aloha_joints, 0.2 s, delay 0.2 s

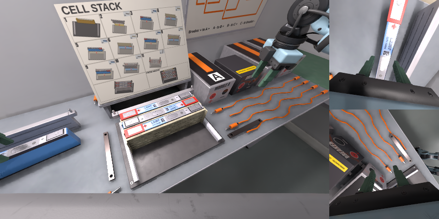R joints 131 51 -95 81 -82 98 -55, 564 -362 188, 1 0 -100, -100 7 -1, 50. L joints 125 100 -93 124 92 -96 -37, 322 490 103, -1 0 -100, 87 49 -1, 52. Torso joints 416. Base. Head 0 50. Camera 186 0 457, 64 0 -77, 0 -100 0
[2.177, 1.752, -1.627, 2.163, 1.606, -1.675, -0.644, 0.48, 2.286, 0.888, -1.653, 1.420, -1.429, 1.711, -0.966, 0.45, 0.416, 0.000, 0.000, 0.000, 0.000, 0.873]

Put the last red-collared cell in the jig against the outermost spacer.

[2.156, 1.752, -1.643, 2.166, 1.587, -1.642, -0.633, 0.48, 2.285, 0.887, -1.654, 1.419, -1.429, 1.711, -0.966, 0.45, 0.416, 0.000, 0.000, 0.000, 0.000, 0.872]
